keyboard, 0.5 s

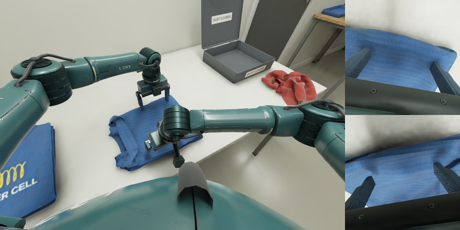R -31 468 286, -19 93 32, -86 0 -50, 110. L -79 474 486, -1 100 -1, 87 1 49, 110. Base. Head 6 49. Camera 1323, 0 75 66, 100 0 0

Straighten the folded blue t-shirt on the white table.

R> f8 w2 e1 L> a1 f7 e1 j1
